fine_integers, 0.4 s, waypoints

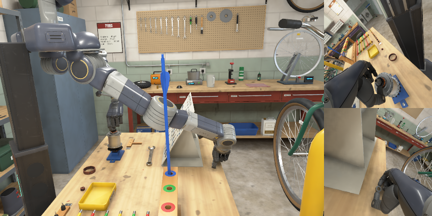R 551 -405 856, -10 16 -98, 83 56 1, 8, tips 18 30 106, 18 64 108, 6 43 74, -10 40 66, -22 39 59. L 254 -15 1004, 2 0 -100, 68 73 1, 18, tips 17 -24 107, 17 -70 108, 6 -44 74, -10 -40 66, -21 -39 60. Base. Camera -221 -1005 1393, 60 76 -26, 78 -63 -3
55132,-40461,85561,-14017,-26233,-1428,848,1764,3005,10598,1803,6381,10753,632,4326,7405,-988,4014,6574,-2156,3901,5943,25363,-1515,100412,11455,29046,75,1773,1687,-2384,10673,1697,-6956,10823,615,-4360,7399,-979,-3994,6588,-2130,-3900,5954,0,0,0

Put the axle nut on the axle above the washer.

55136,-40436,85574,-14013,-26233,-1433,447,1780,3100,10599,1790,6040,10779,632,4328,7417,-989,4017,6586,-2137,3901,5947,25375,-1521,100409,11454,29047,73,1786,1699,-2381,10673,1694,-6961,10818,616,-4362,7411,-984,-3985,6589,-2105,-3897,5950,-3,-6,3
